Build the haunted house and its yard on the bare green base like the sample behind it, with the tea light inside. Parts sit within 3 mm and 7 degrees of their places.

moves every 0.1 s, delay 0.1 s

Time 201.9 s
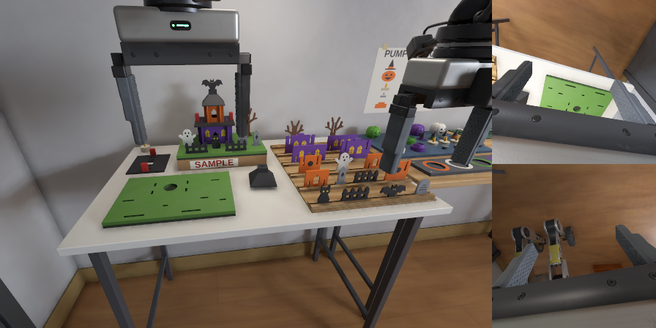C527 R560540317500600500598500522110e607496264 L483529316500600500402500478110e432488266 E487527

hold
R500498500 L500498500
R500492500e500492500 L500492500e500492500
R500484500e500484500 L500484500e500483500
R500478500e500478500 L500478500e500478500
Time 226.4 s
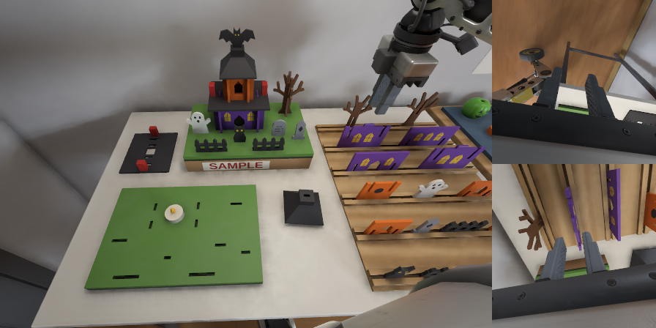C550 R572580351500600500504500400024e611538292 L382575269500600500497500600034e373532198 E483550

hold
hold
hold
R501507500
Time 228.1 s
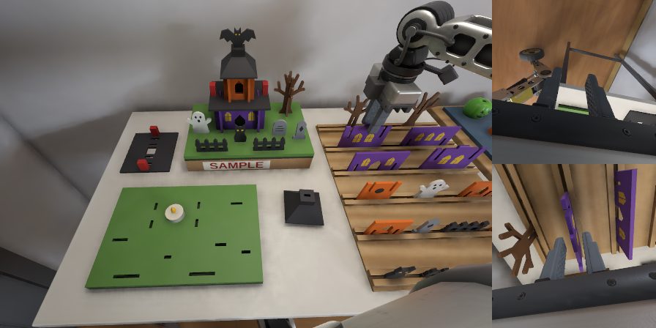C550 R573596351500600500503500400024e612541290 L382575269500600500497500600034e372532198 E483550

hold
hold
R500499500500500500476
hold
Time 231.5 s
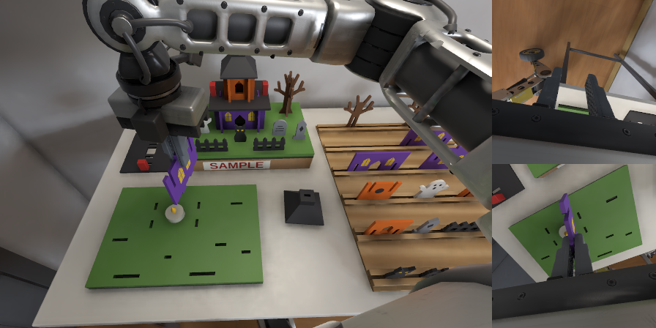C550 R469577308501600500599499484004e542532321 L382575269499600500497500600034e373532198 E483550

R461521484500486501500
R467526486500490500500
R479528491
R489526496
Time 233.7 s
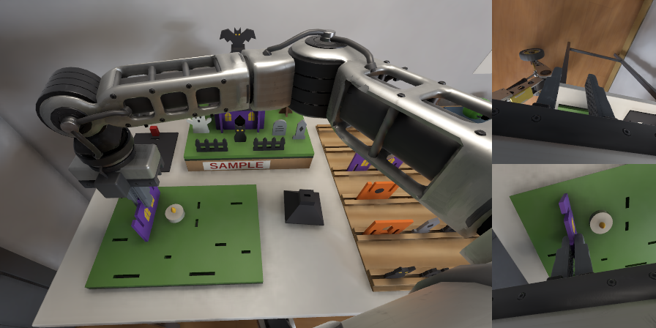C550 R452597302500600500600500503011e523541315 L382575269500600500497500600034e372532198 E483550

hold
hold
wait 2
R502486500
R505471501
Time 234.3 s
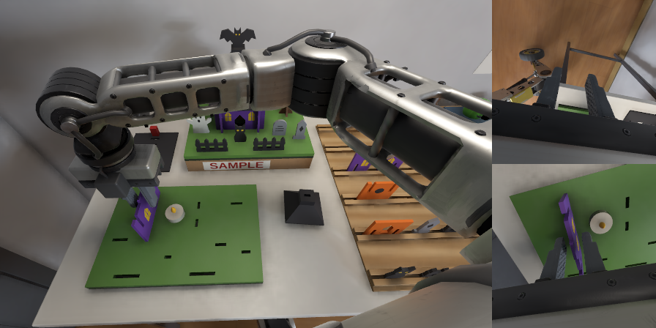C550 R452595301500600500600500503023e523540315 L382575269500600500497500600034e373532198 E483550

R513465503500501500500
R524467505500503500500
R538472507500508500500
R547478509500512500500
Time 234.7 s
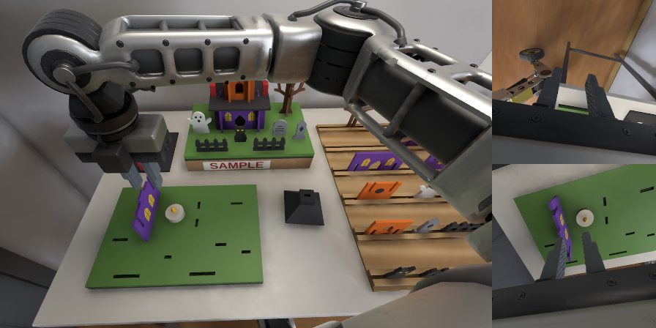C550 R462581304500600500600500497023e533534319 L382575269500600500497500600034e373532198 E483550

R552484510499515499500
R554489510499516499500
R555493510500517500500
R556496511500517499500
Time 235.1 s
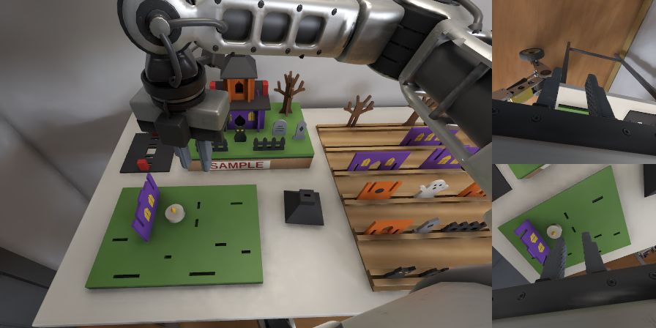C550 R482576307499600500597501477023e549532321 L382575269500600500497500600034e373532198 E483550

R556498511499516499500
R556500511499516499500
R555501511500517500500
R555502510500517500500
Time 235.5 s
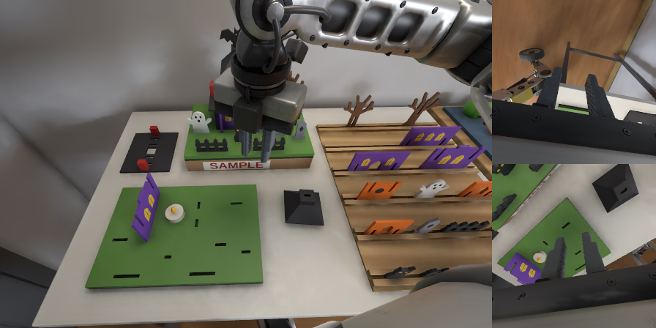C550 R506575312500600500589500454023e574533318 L382575269500600500497500600034e372532198 E483550

R555502510500516499500
R555502510500516499500
R555502511500516499500
R556503511500516499500
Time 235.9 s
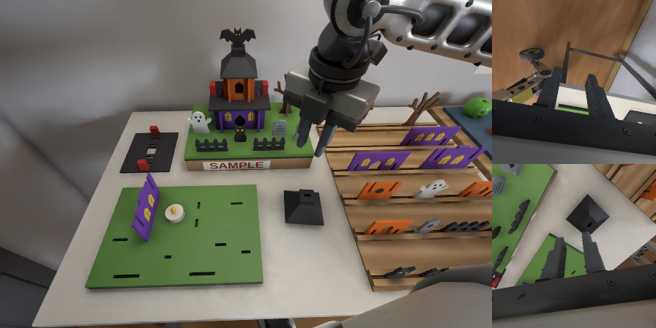C550 R533576317500600500573500431023e603534301 L382575269500600500497500600034e372532198 E483550

R555503511500516500500
R555502511500516500500
R555502510500516499500
R555502510500516499500
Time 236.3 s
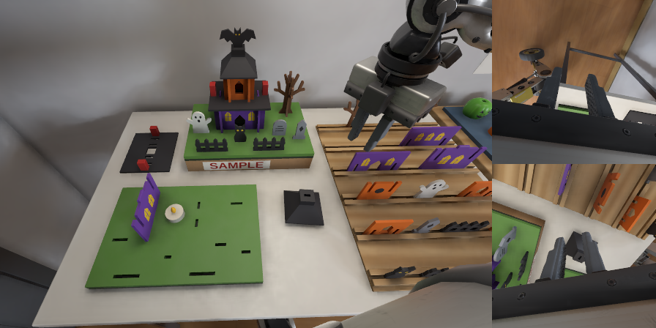C550 R557577321500600500554500416023e617533282 L382575269500600500497500600034e372532198 E483550

R555502511500516500500
R555502511500516500500
R555502511500517499500
R555502511500517499500
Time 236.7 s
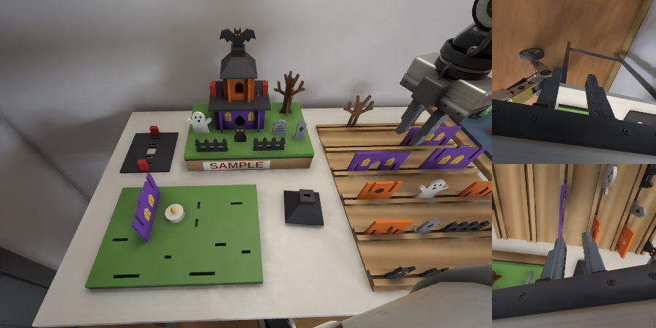C550 R581578326500600500532500405023e623531268 L382575269500600500497500600034e372532198 E483550

R555502511500516500500
R555504510500515500500e504500486
R554507510500514499500e503502490
R551511510500512499500e501501495
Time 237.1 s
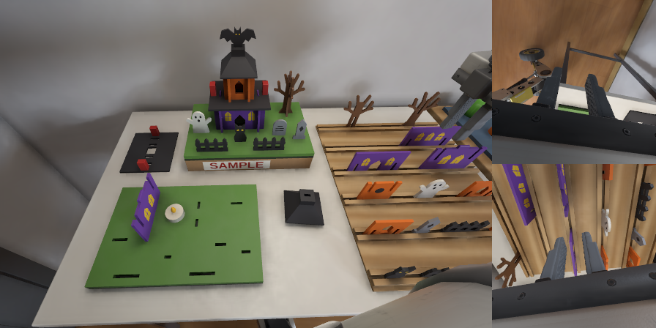C550 R602579330499600499512499401023e624530262 L382574269500600500497500600034e372531198 E483550

R539517508500507499500e500499499
R525521505e501501499
R511514502
R503504501501500500500
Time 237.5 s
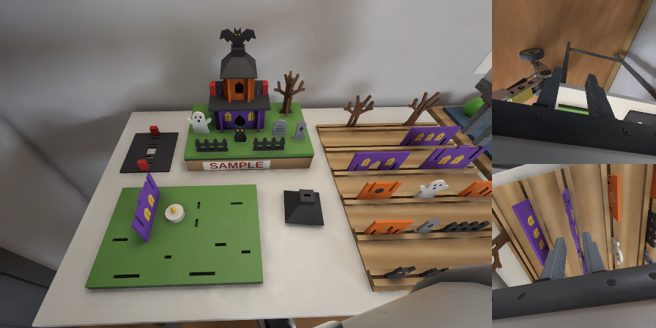C550 R617587333500600499503499400023e625531261 L382575269500600500497500600034e372532198 E483550

R500500500
hold
R500502500
R499511500
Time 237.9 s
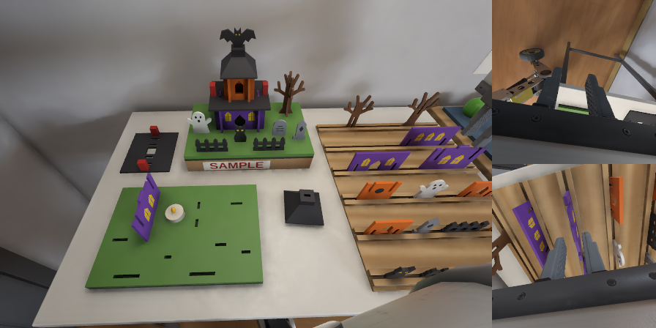C550 R617587333500600500503500400023e625531261 L382575269500600500497500600034e372532198 E483550

R499521500
R499526500
R500524500
R500514499
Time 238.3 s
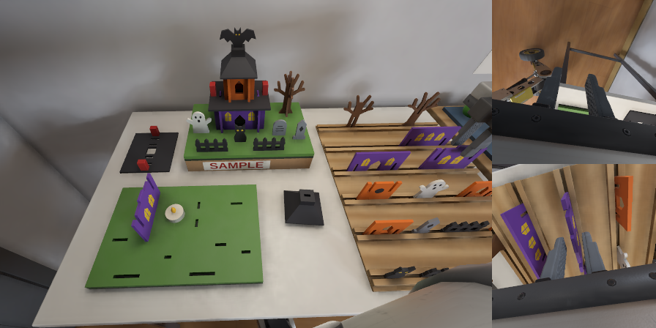C550 R617595333500600500503500400023e625531261 L382575269500600500497500600034e372532198 E483550

R500504500
hold
R500500500500500500476
hold
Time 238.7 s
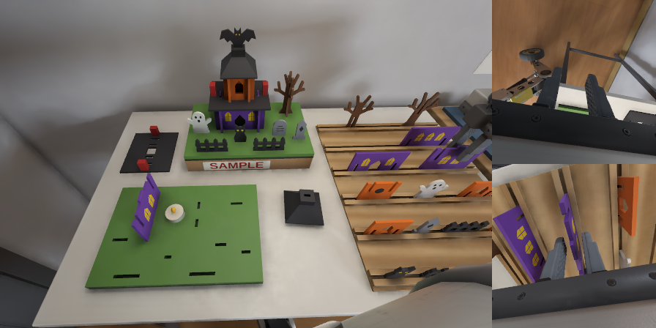C550 R617598333500600500503500400007e625531262 L382575269500600500497500600034e372532198 E483550

hold
hold
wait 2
R500490500
R498479500
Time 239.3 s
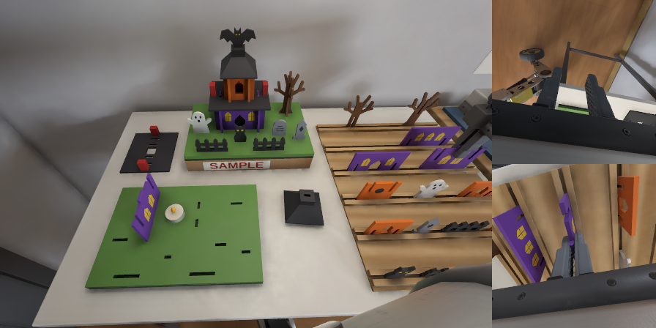C550 R617596332500600500503500400004e625531261 L382575269500600500497500600034e372532198 E483550

R492470498
R484466497500499500500
R473468494500494500500
R462473492500489500500
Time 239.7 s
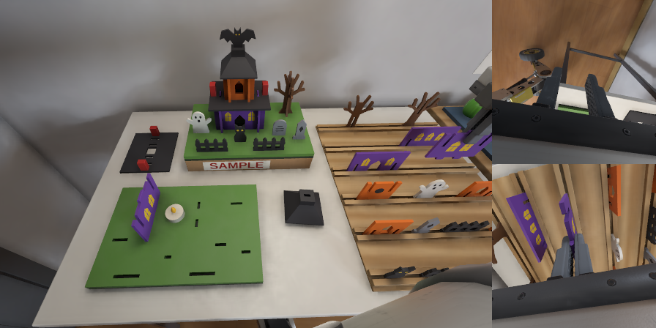C550 R610583331500600500507500400004e625530260 L382575269500600500497500600034e372532198 E483550

R454479490499485500500
R450484489499483500500
R448490489500482500500
R446494489500482501500
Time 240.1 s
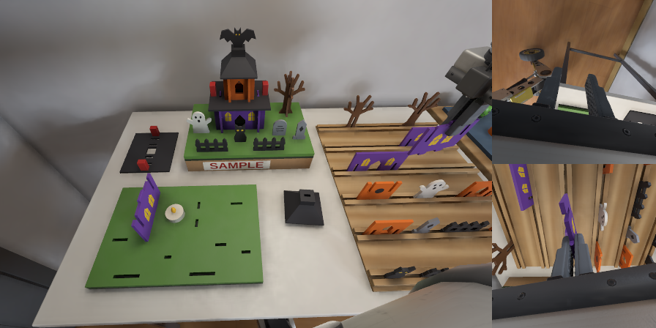C550 R592576327501600500527500404004e624530263 L382575269500600500497500600034e372532198 E483550

R446497489499482501500
R446499488499482500500
R446501488500482500500
R446502489500482501500
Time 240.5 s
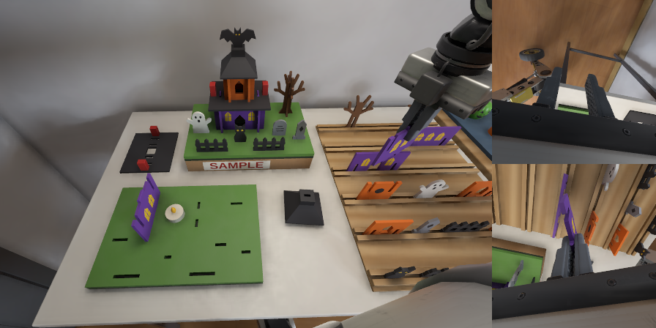C550 R566575322501600500555500417004e620532276 L382575269500600500497500600034e372532198 E483550

R447503489500482501500e481502537 Le500500501
R447504489500482501500e476500539
R446504489500482500500
R446505488499482500500
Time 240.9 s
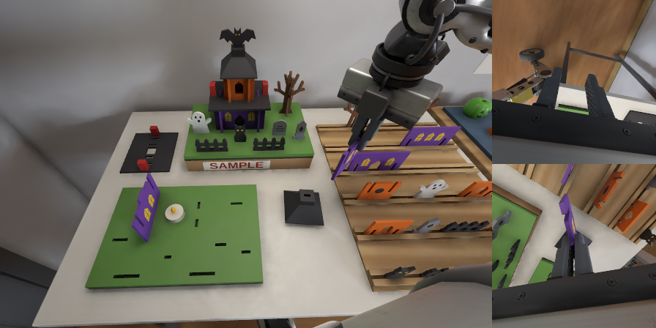C550 R543576317501600500576500434004e609534294 L382575269499600500497500600034e372532198 E483550

R447505488500482501500
R447505489500482501500
R446505489500482501500e453502534
R446506489500482500500e448500530 Le500501500
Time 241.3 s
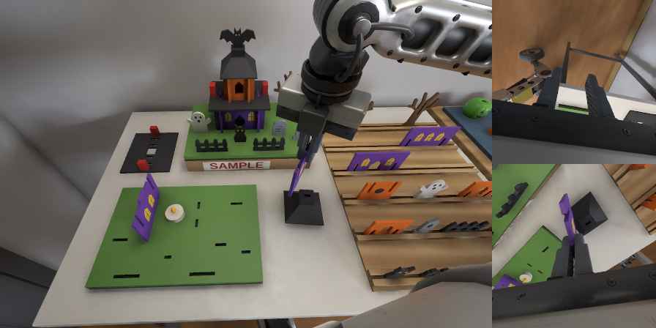C550 R519579312500600500590500457004e590536310 L382575269499600500497500600034e373532198 E483550

R447506488500482500500
R447505488500482500500
R447505489500482501500
R447509489500482501500
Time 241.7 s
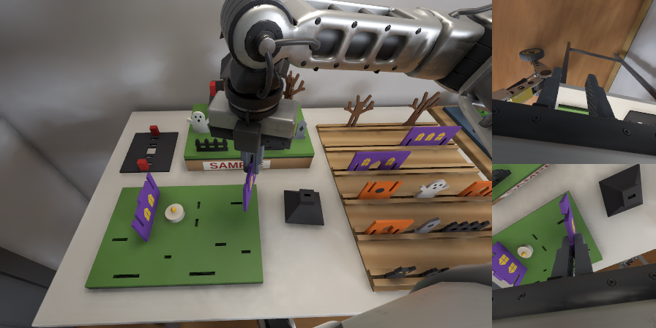C550 R496581307501600500599499483004e566536320 L382574269499600500497500600034e372532198 E483550

R448514489500484501500
R452519489500487501500
R466523492500492501500
R480524496
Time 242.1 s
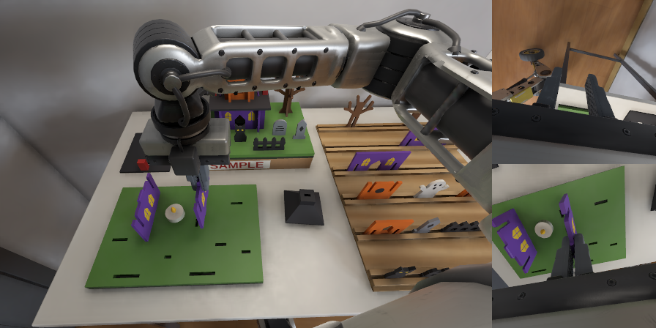C550 R477589302500600500600500503004e546540321 L382575269500600500497500600034e373532198 E483550

R491515499
hold
hold
hold
hold
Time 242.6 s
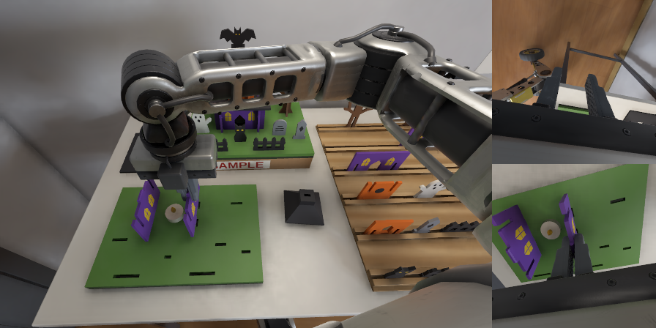C550 R474593302500600500600500503004e544542320 L382574269500600500497500600034e372532198 E483550

hold
R501502501
R501505501
R500506500
R500505500
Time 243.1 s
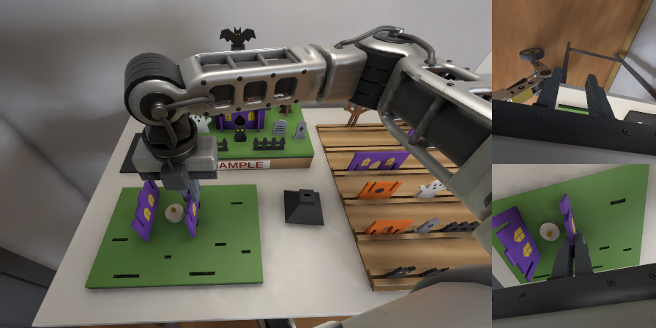C550 R475594302500600500600500503004e544543320 L382574269500600500497500600034e372532198 E483550

R500506500
R500506500
R500506500
R500504500
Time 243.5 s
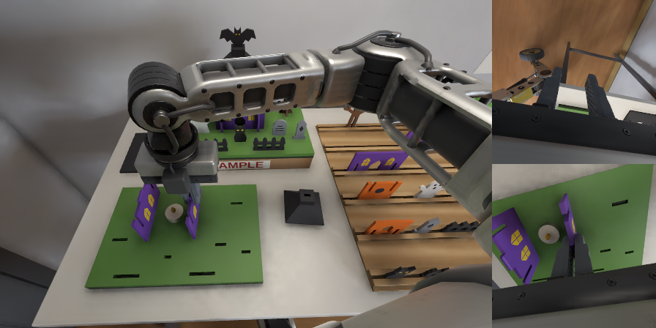C550 R475596302500600500600500503004e545544320 L382574269500600500497500600034e372532198 E483550

hold
hold
R500501500500500500519
hold
